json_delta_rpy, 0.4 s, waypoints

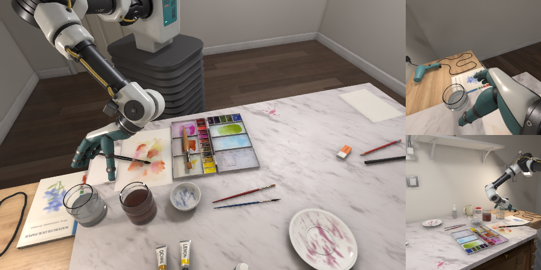R 304 -625 122, 12 -70 -71, -99 -17 0, 96, tips 16 -12 123, 21 106 124, 4 106 125, -13 105 122, -29 102 104. Camera 747 -755 577, -41 58 -70, 84 54 -5

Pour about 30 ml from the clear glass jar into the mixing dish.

{"arm": {"position": {"x": 2.7, "y": -18.6, "z": -19.4}, "rotation": {"roll": 0.1, "pitch": -0.1, "yaw": -0.1}, "thumb": {"thumb_x": 0.3, "thumb_y": 0.5, "thumb_z": 0.5}, "index": {"index_x": -0.5, "index_y": 0.1, "index_z": 0.0}, "middle": {"middle_x": 0.1, "middle_y": 0.6, "middle_z": 0.0}, "ring": {"ring_x": -0.2, "ring_y": 2.4, "ring_z": 0.0}, "little": {"little_x": 0.5, "little_y": 2.5, "little_z": -1.7}}}
